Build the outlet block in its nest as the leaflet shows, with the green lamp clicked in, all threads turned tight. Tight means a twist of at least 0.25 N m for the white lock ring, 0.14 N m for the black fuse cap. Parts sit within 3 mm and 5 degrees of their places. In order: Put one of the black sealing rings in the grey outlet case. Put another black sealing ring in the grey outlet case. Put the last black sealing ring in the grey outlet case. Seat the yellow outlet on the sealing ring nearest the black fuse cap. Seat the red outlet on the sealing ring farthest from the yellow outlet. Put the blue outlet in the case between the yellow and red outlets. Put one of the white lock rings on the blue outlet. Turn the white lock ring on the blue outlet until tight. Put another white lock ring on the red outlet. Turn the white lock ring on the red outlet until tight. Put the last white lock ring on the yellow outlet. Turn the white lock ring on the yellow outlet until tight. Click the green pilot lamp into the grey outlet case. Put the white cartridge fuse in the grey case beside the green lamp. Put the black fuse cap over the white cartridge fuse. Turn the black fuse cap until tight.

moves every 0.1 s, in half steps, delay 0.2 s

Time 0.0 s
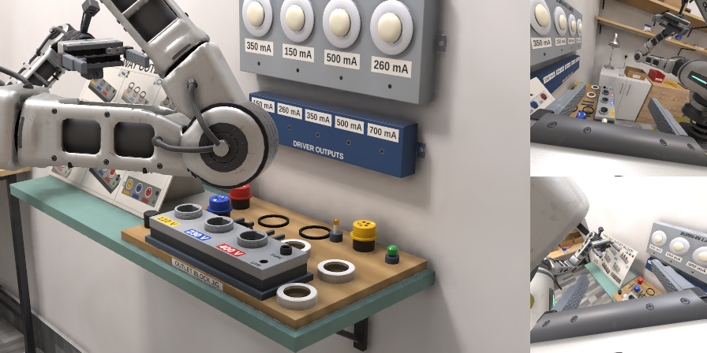C518 R442515503499529596597476509110e485555433 L430559580559507419419499441110e349601597

hold
B500500506
B500500521
B500500536
B500500542
R499500502 L497500501 B500500535
B500500518
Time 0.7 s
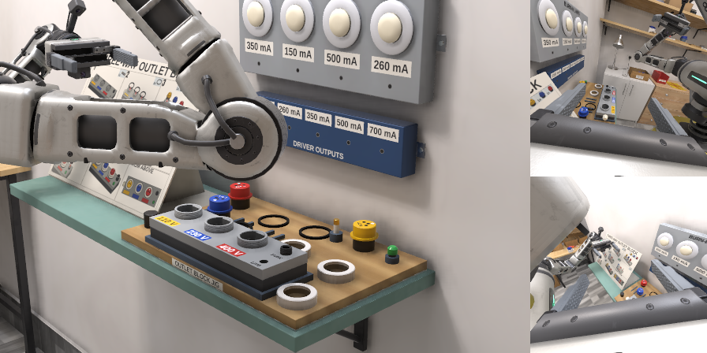C518 R440515509490529595596476517110e490555443 L421559585566507425425499434110e340601595

R501500498 L503500499
hold
hold
hold
R506510506497502501460
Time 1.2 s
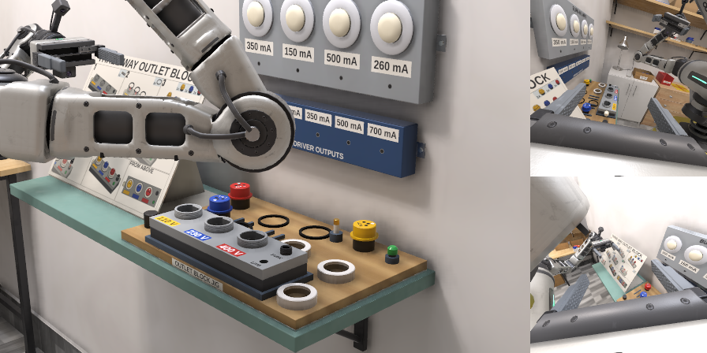C518 R440515511487529595595476520110e491555447 L418559586568507427427499432110e336601594

R515524515495504502460
R526544528490506501460
R536564538487508502460
R548582549483510502460
R555594558479512505481
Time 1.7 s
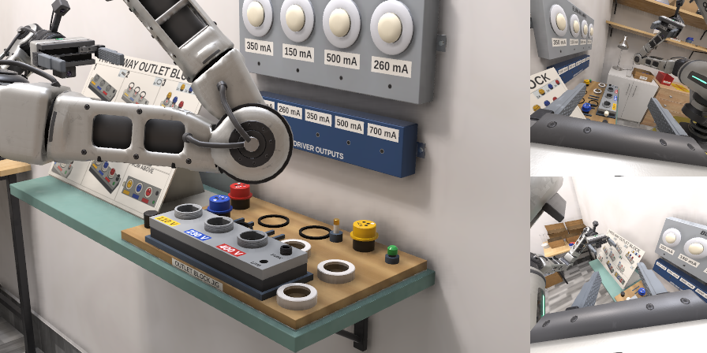C518 R444522515490534594596478518050e491559447 L418559586568507427427499432110e336601594

R559600560479514505500
R559600560479516505500
R559600560478516506500
R560600560478516506500
R560602560478516506500
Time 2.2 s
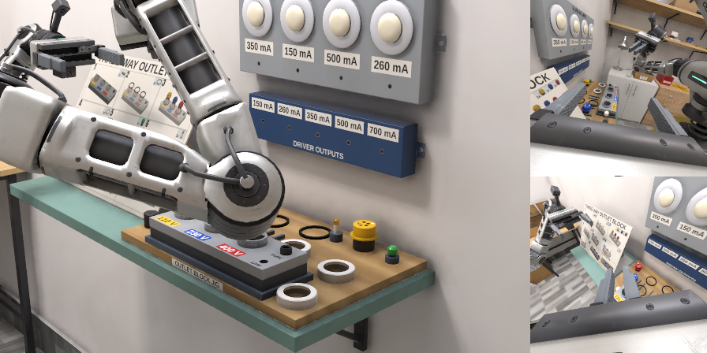C518 R460551532500552585599486509016e487576445 L418559586568507427427499432110e336601594

R559600560478516506500
R559598560480516507500
R559600560480518507500e487530541
R559600560480518507500
R558598561480518507500
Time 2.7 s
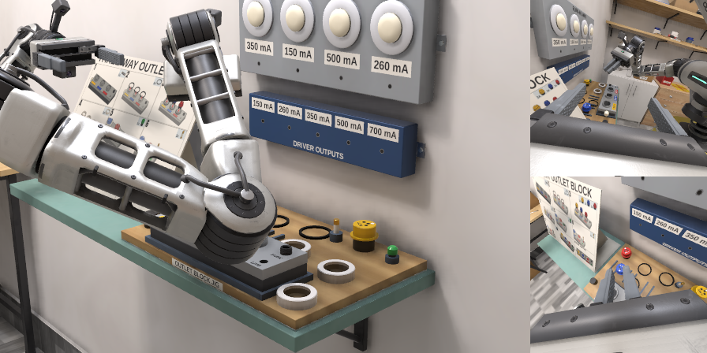C518 R475575547506567574600493498016e485582450 L418559586568507427427499432110e336601594

R559596560480518507500
R556594556482518508500
R544584545487514507500
R530570532491510504500
R517550519495506502500
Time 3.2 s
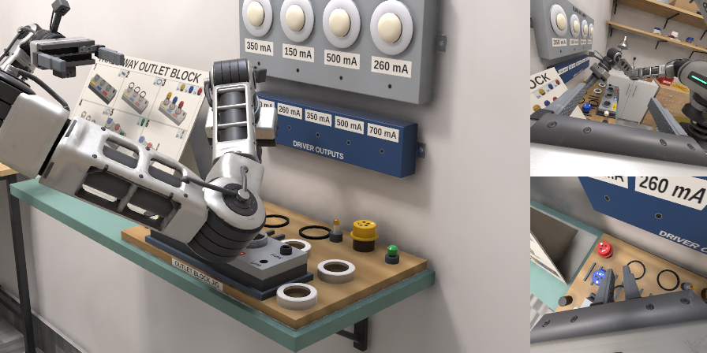C518 R490604563511580558598499482016e480588465 L418559587568507427427499432110e336601594

R508530507
hold
R503502499
hold
hold
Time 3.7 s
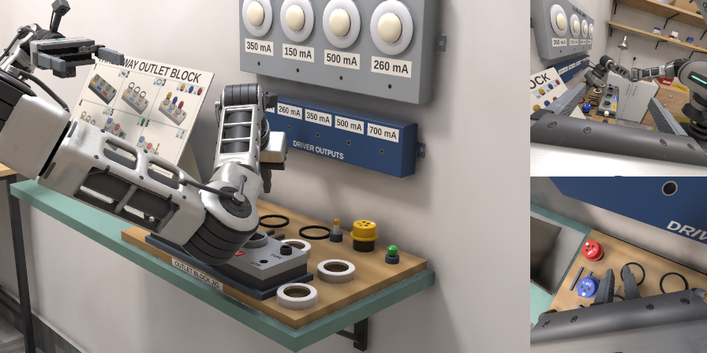C518 R493612566512582556598499480016e479590467 L418559586568507427427499432110e336601594

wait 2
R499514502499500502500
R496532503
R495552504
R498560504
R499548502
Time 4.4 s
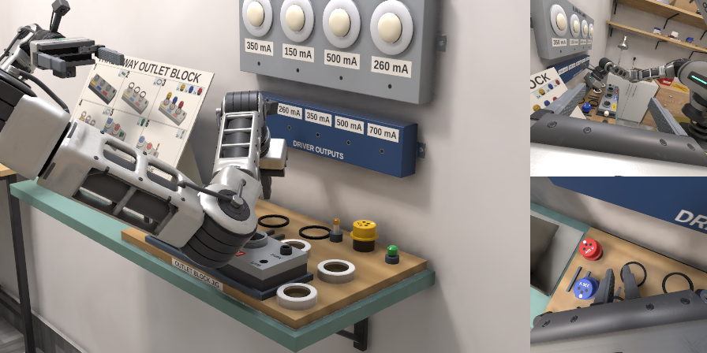C518 R493618566512582556598500480016e478592467 L418559586568507427427499432110e336601594

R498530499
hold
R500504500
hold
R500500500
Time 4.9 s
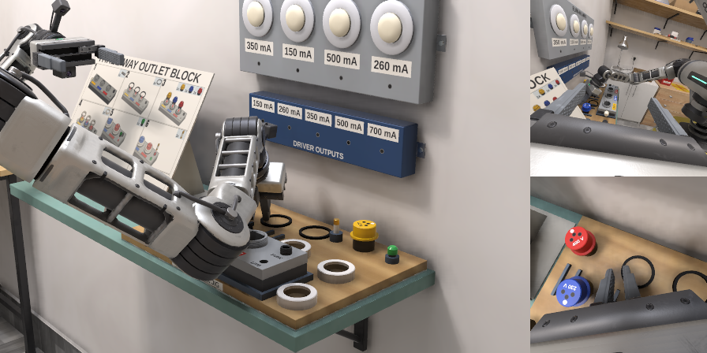C518 R492625566512582556598500480016e476595466 L418559586568507427427499432110e336601594

hold
R500498500
R500488500
R500474500
R502458501
R504448500
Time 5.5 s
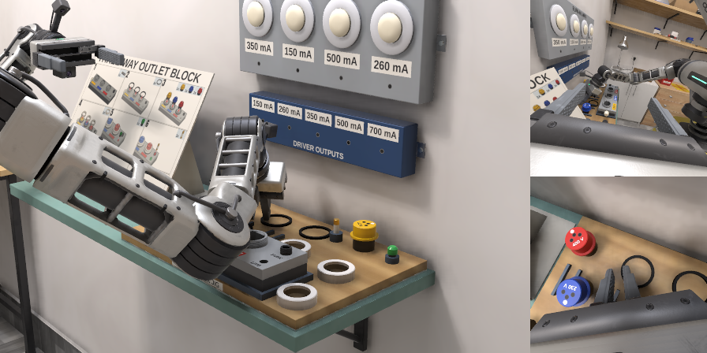C518 R492623566511582556598500480016e477594466 L418559586568507427427499432110e336601594

R508460502500502500500
R510476503500504500500
R505490503
hold
hold
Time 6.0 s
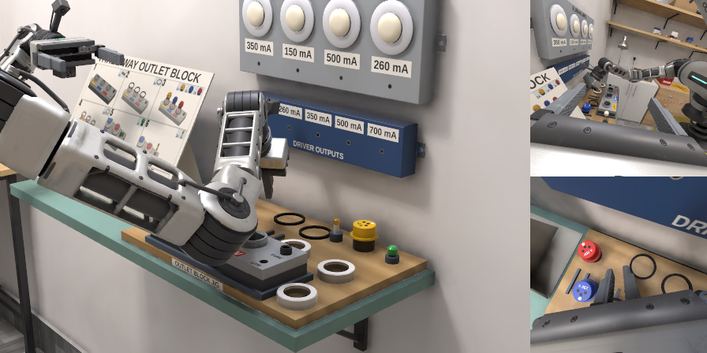C518 R494614567512582556598500478016e478590468 L418559586568507427427499432110e336601594

R510504503504498500500
R519510506507494499500
R528520506508492498500
R527528505511492497500
R516538504507494499500
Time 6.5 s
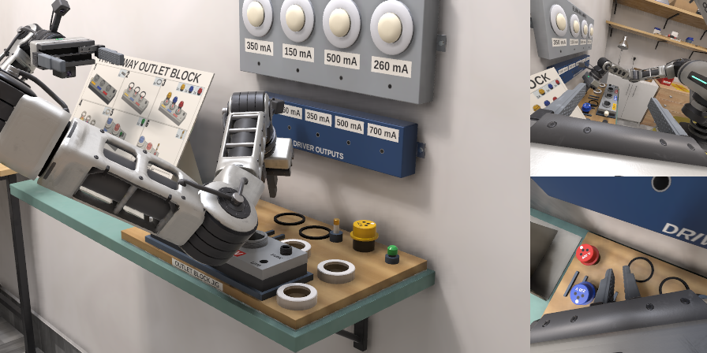C518 R497615568511580559598500481016e478591467 L418559586568507427427499432110e336601594

R506544501
R500534500
R500522500
hold
hold
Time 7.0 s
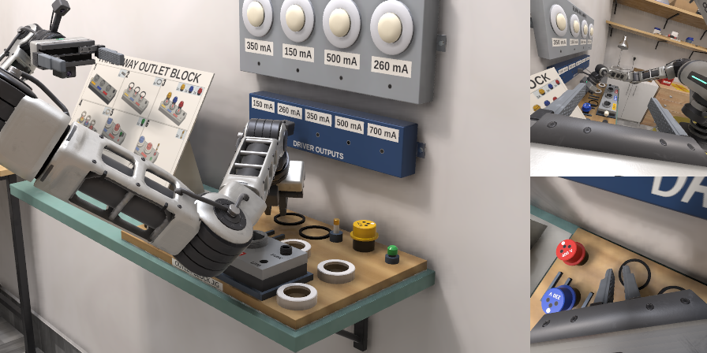C518 R500624568509578562599500484016e477594465 L418559587568507427427499432110e336601594

R498500499
hold
R500500500500500500484
hold
hold
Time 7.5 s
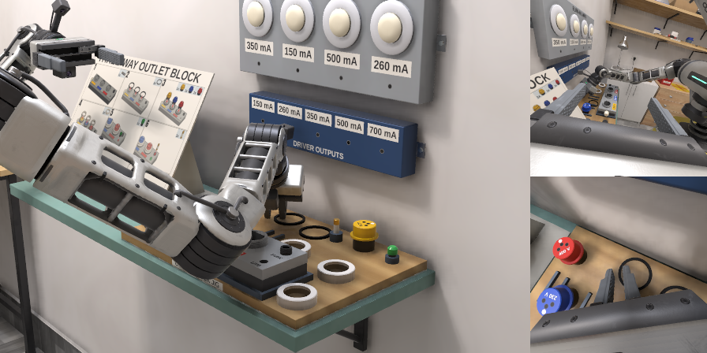C518 R500625569510578562599500484015e476594465 L418559586568507427427499432110e336601594

hold
R500498500
R500486500
R499468497
R493446492e506490497
R485434482
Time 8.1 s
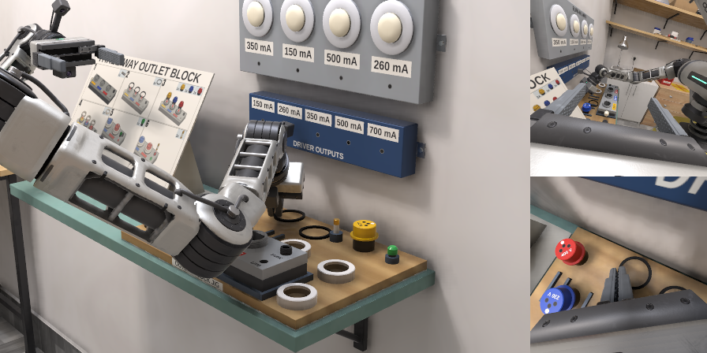C518 R500623569510578562599500484003e477594465 L418559587568507427427499432110e336601594

R470436463
R456448444500498500500
R440470426
R431488414498498499500
R426498409
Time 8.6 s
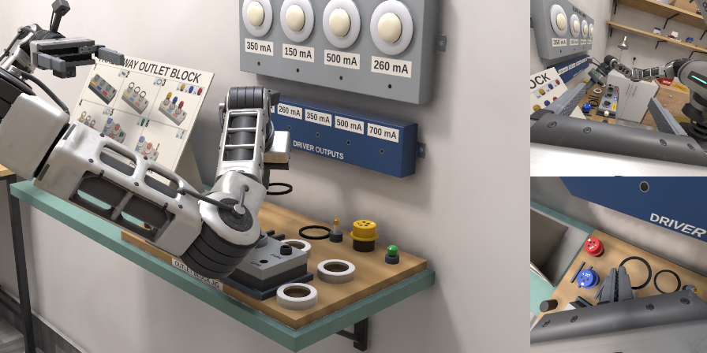C518 R490607556510577563599500485003e479592455 L418559587568507427427499432110e336601594

R428502410
R434506420499498502500
R445508433
R464510457
R480512478
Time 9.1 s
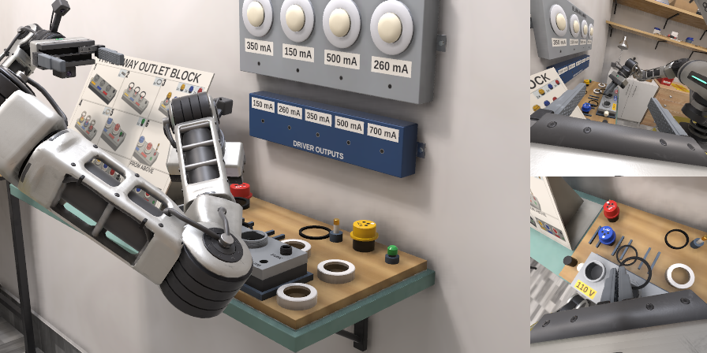C518 R473607536510578562599499486003e477592437 L418559586568507427427499432110e336601594

R491508491500498500500
R497504496
hold
hold
R500502500501500507500
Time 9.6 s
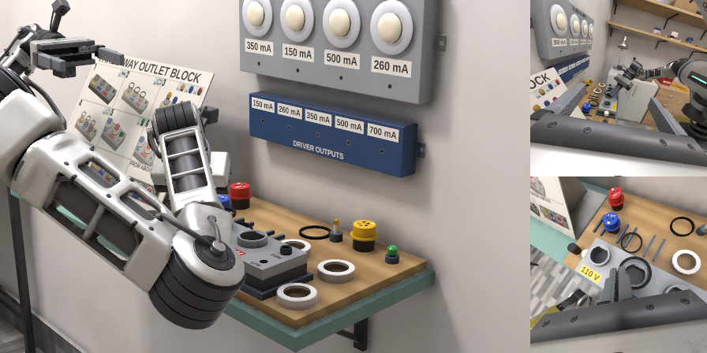C518 R470609531509578562599499487003e475592430 L418559586568507427427499432110e336601594

R501502498502500517500
R504506497503500524500
R504508497503500527500
R503508499503502520500
R503504499503502511500
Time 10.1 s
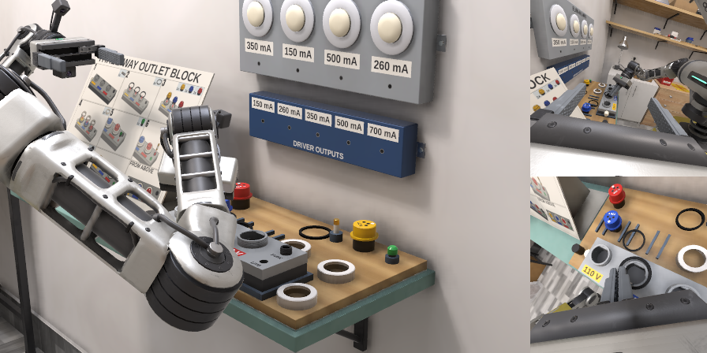C518 R470610531496577564598516487003e474591428 L418559586568507427427499432110e336601594

R500502500
hold
hold
hold
R500500500500498500510
hold
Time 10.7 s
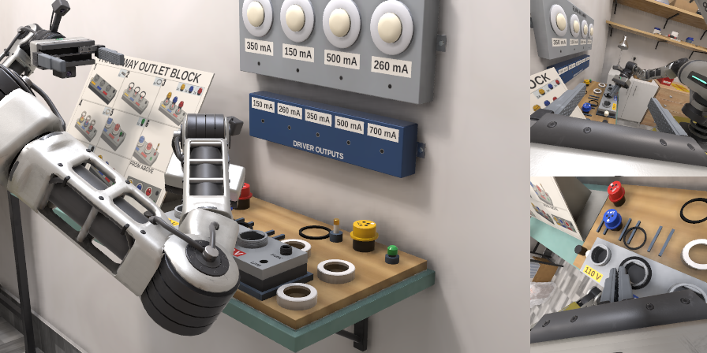C518 R470611531493576565597520486003e474592426 L418559587568507427427499432110e336601594

hold
hold
R502496501498502499500
R502492501499502497500
R502492501500500488500
R504498500497498476500
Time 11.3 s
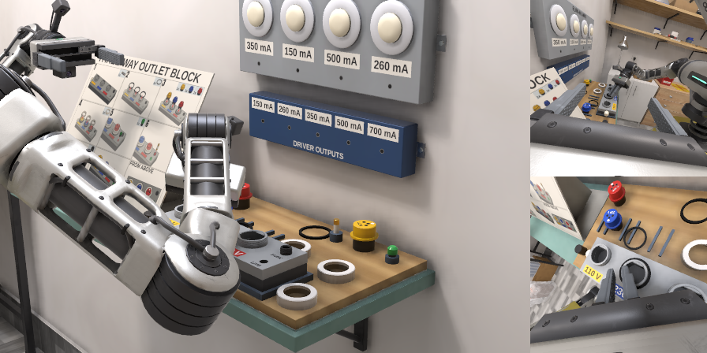C518 R470610531494576564597520486013e474591427 L418559586568507427427499432110e336601594

R506502501497500473500
R506508501498500478500
R504512502499500486500
R500518500
R500514500
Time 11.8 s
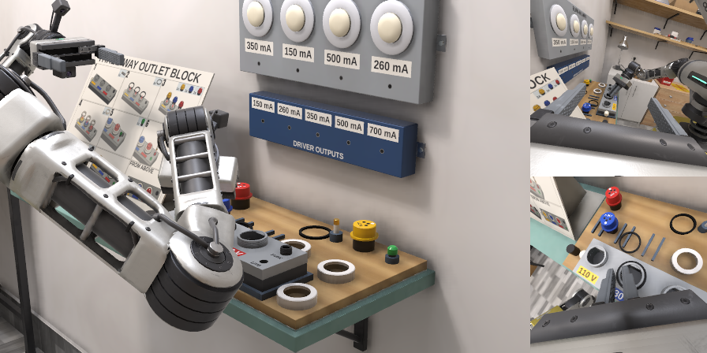C518 R472610531507577563599503486013e475592428 L418559587568507427427499432110e336601594

R501502498
R500488500
R500480500
R500480500
R500490500
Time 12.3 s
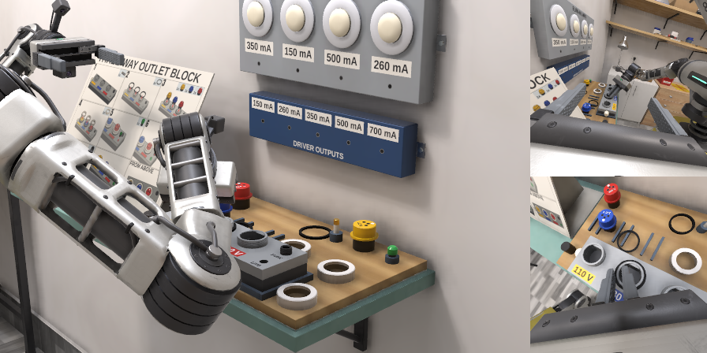C518 R472612531509577563599500486013e474592428 L418559586568507427427499432110e336601594

hold
hold
R502484501500500500503
R507470504
R523474513500502500500
